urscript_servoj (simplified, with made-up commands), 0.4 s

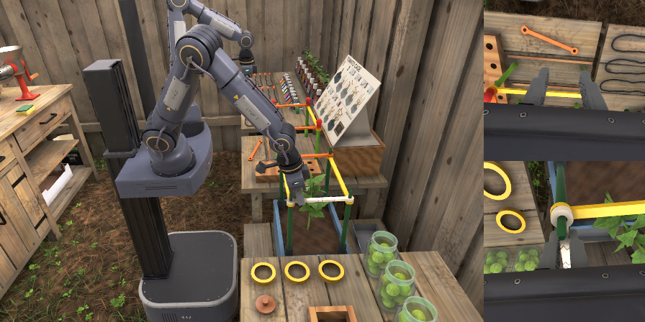R joints 7 30 -16 105 -12 26 -13, 485 -345 934, 26 1 -97, -1 100 1, 12. L joints 21 2 7 116 -23 59 -3, 338 334 1049, 0 0 -100, 0 100 0, 40. Torso joints 568. Base. Camera 342 -1110 1561, -3 85 -53, 100 0 -6
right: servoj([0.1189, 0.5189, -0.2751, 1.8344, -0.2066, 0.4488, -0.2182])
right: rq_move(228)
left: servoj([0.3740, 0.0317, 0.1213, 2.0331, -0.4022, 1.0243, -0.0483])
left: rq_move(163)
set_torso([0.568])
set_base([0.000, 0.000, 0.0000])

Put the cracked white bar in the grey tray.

right: servoj([0.1139, 0.5018, -0.2758, 1.8315, -0.2075, 0.4692, -0.2187])
right: rq_move(255)
left: servoj([0.3734, 0.0324, 0.1215, 2.0348, -0.4028, 1.0224, -0.0464])
set_base([0.000, 0.000, -0.0002])
